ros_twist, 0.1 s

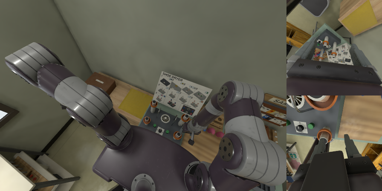R 305 -139 197, 1 0 -100, 30 -95 0, 56. L 144 436 353, 25 -37 -89, 82 57 -1, 94. Base. Camera 1 34 988, 47 24 -85, 45 -89 0

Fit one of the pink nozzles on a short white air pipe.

right_twist: {linear: {x: 0.141, y: -0.176, z: -0.026}, angular: {x: 0.03, y: -0.01, z: -0.44}}
right_gripper: {position: 0.056}
left_twist: {linear: {x: 0.000, y: 0.000, z: 0.000}, angular: {x: 0.00, y: 0.00, z: 0.00}}
left_gripper: {position: 0.094}
cmd_vel: {linear: {x: 0.000, y: 0.000}, angular: {z: 0.00}}
